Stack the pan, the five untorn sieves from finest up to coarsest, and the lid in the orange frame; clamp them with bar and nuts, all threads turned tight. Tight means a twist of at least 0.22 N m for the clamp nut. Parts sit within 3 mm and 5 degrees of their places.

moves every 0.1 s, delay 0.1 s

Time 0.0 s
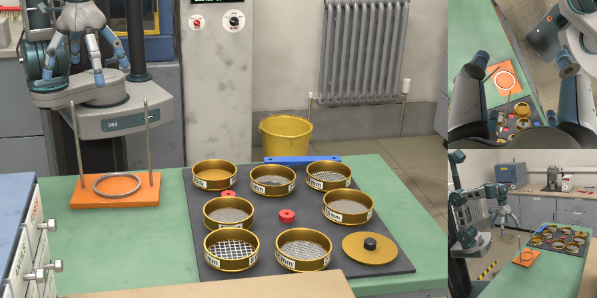C526 R417604579500600500587500549160t500407658i593500658m500593658r407500658e376547633

hold
R500497500
R500490500e500491500
R500481500e500481500
R500475500e500476500
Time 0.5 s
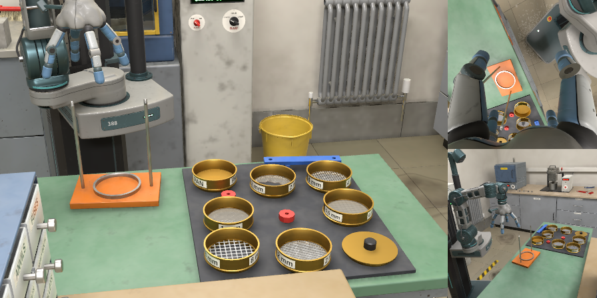C526 R417601579500600500587500549160t500407658i593500658m500593658r407500658e376546633

R500474500e499476501
R500476500e500477500
R500483500e501481499
R500492500
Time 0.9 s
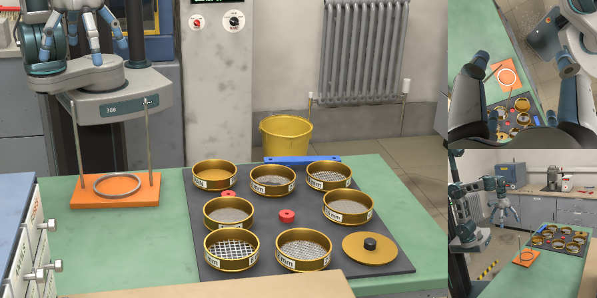C526 R417591579500600500587500549160t500407658i593500658m500593658r407500658e376536633

hold
hold
hold
hold
B500500503
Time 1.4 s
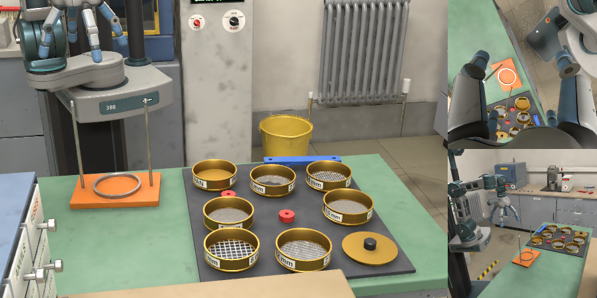C526 R417590579500600500587500549160t500407658i593500658m500593658r407500658e376534633

B500500509
B500500519
B500500529
R501500500 B500500538
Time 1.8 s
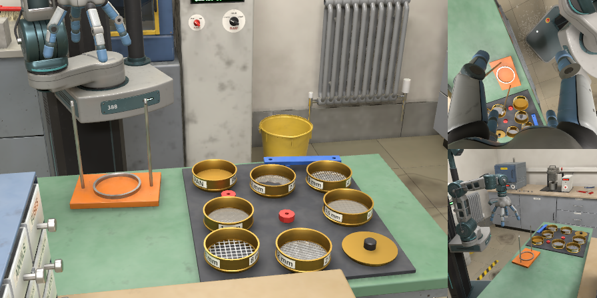C526 R420590580500600500586500552160t500407658i593500658m500593658r407500658e377534632

B500500546
B500500554
B500500560
R501500501 B500500566
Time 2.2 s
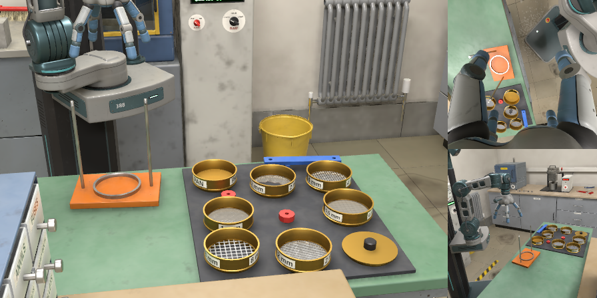C526 R434590584500600500577500564160t500407658i593500658m500593658r407500658e383534629

B500500571
B500500576
B500500579
B500500581
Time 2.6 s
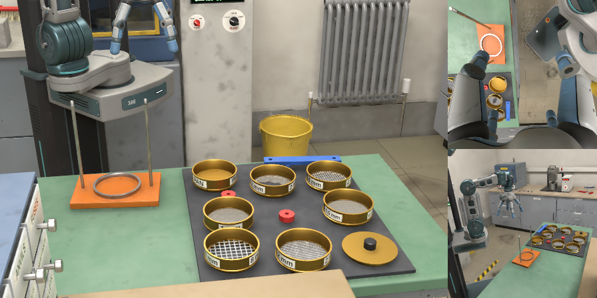C526 R453590594500600500561500579160t500407658i593500658m500593658r407500658e393534627

B500500581
B500500581
B500500580
B500500578
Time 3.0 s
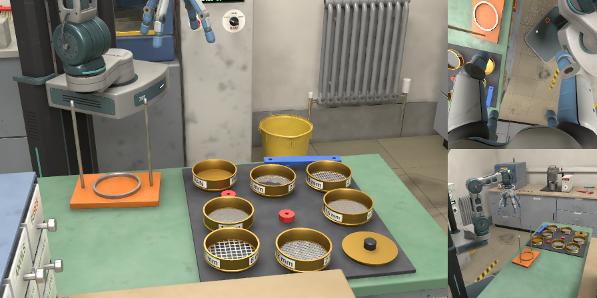C526 R471590609500600500540500592160t500407658i593500658m500593658r407500658e404534627

B500500574
B500500570
B500500564
B500500557
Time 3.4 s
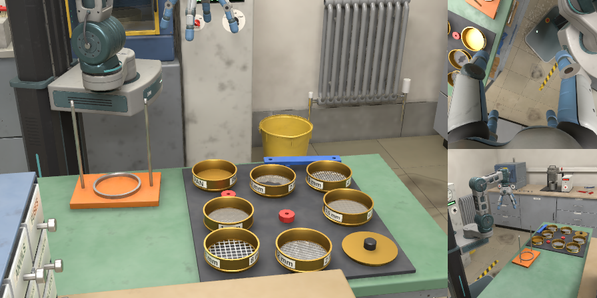C526 R483590626500600500519500598160t500407658i593500658m500593658r407500658e415534629

B500500550
B500500542
R500500499 B500500533
B500500524
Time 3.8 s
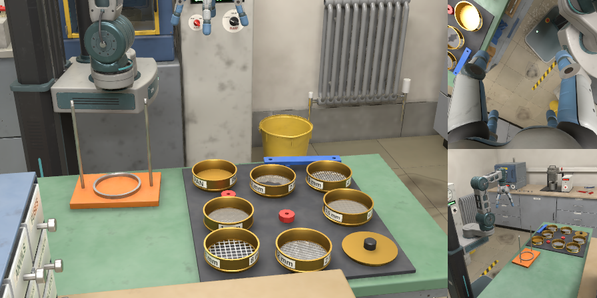C526 R489590638500600500505500600160t500407658i593500658m500593658r407500658e422534632

B500500515
B501500507
B506500504
R500500499 B516500508
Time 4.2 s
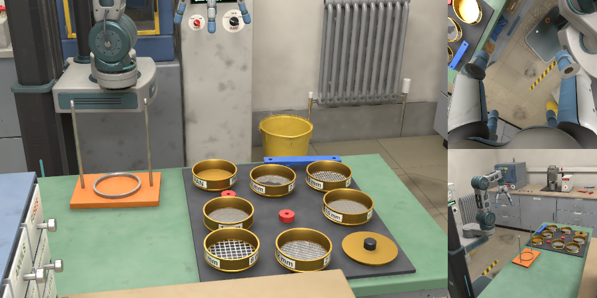C526 R491590642500600500501500600160t500407658i593500658m500593658r407500658e425534633

B528500514
B539501520
R502501501 B549501525
B556501528
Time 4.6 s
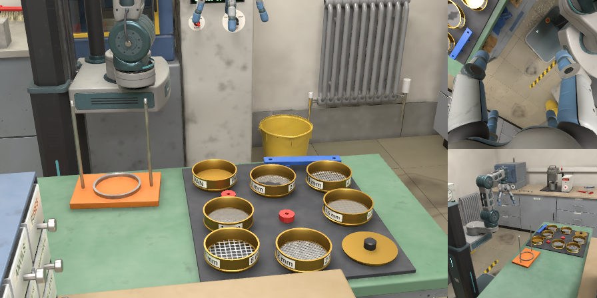C526 R509590647500600500495500600160t500407658i593500658m500593658r407500658e443534634

B561502531
B564502534
B565502533
B563502531
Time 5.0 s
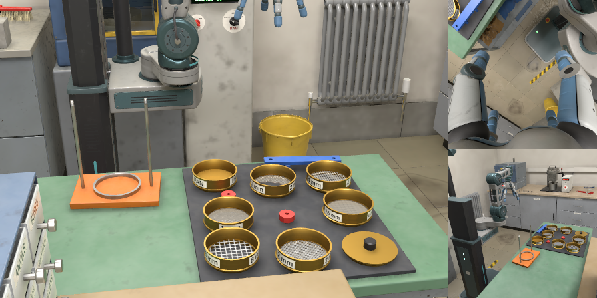C526 R538590659500600500485500599160t500407658i593500658m500593658r407500658e474534640

B559502530
B553501526
R499499500 B545501522
B536501518
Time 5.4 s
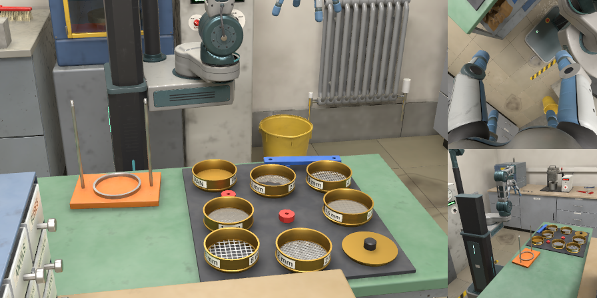C526 R563590671500600500477500597160t500407658i593500658m500593658r407500658e500534647

B525501513
B513500505
R498499499 B503500499
B500500493
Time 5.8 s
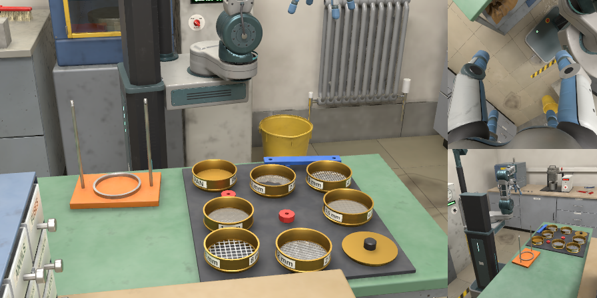C526 R569590675500600500475500597160t500407658i593500658m500593658r407500658e508534649

B502500487
B504500481
B504500475
R499500499 B505500468
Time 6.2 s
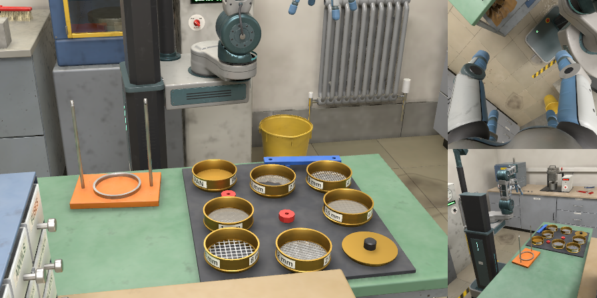C526 R570590671500600500480500598160t500407658i593500658m500593658r407500658e507534648

B506500462
B508500457
B509500452
B510500446
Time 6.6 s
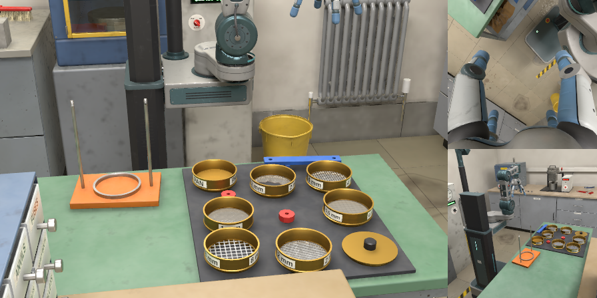C526 R571590659500600500493500600160t500407658i593500658m500593658r407500658e505534645

B510500441
R500500499 B511500437
B512499432
B513499428
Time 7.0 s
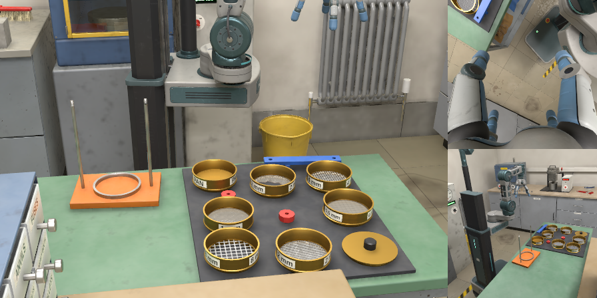C526 R570590644500600500509500600160t500407658i593500658m500593658r407500658e503534641

B514499425
B514499423
B514499419
B515499417
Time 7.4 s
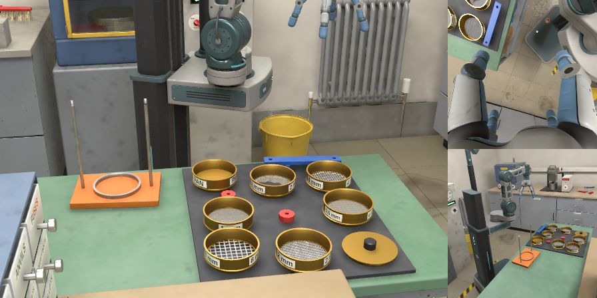C526 R565590624500600500531500595160t500407658i593500658m500593658r407500658e499534637

B515499416
B515499414
B516499413
B516499413
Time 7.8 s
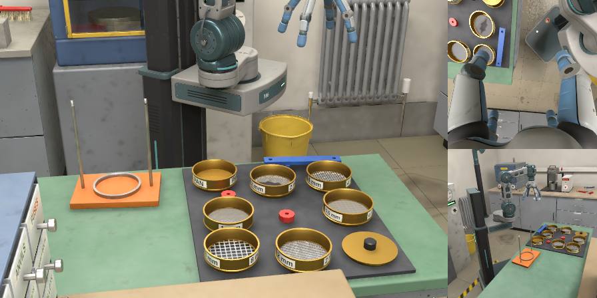C526 R553590604500600500554500584160t500407658i593500658m500593658r407500658e493534633

B515499414
B515499414
B515499416
B515499418
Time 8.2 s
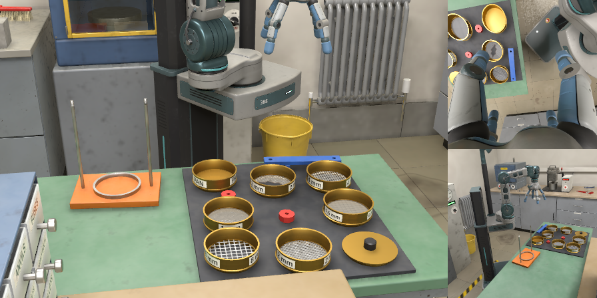C526 R538590587500600500574500568160t500407658i593500658m500593658r407500658e487534630

B515499420
B514499422
B513499425
B513499429
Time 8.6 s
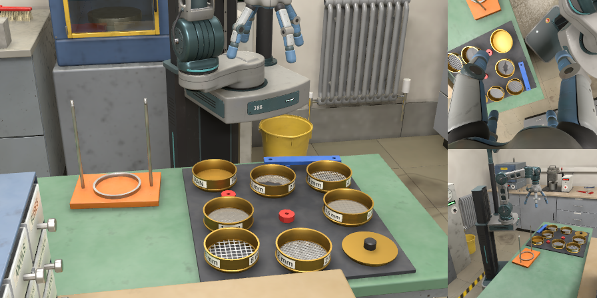C526 R520590576500600500587500549160t500407658i593500658m500593658r407500658e480534629

B512499434
B511499438
B510499443
B510499448
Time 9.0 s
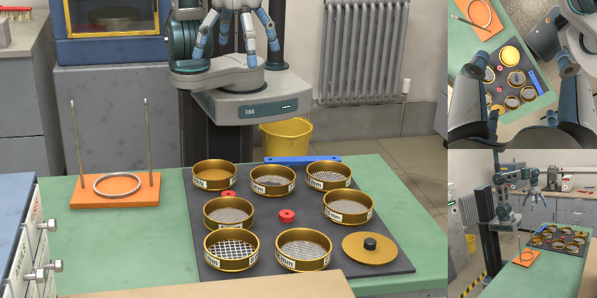C526 R501590569500600500596500528160t500407658i593500658m500593658r407500658e473534631

B509499454
B508499460
B506499465
R501499500 B505500471
